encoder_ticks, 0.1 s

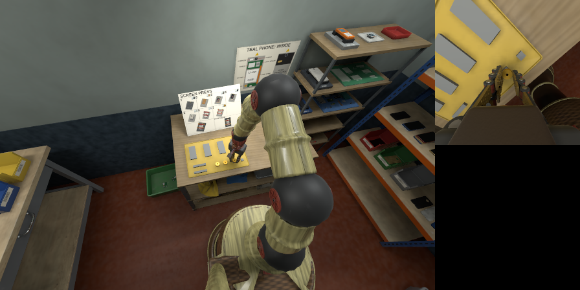R joints -2 21 39 100 0 19 41, 508 19 46, 0 0 -100, -63 -78 0, 24. Torso joints 288. Base. Camera 49 184 966, 53 -6 -84, -11 -99 0
2023,2288,2497,3186,2049,2268,2515,24,288,0,0,2048

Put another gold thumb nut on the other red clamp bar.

2039,2250,2477,3202,2054,2311,2394,16,289,0,0,2048
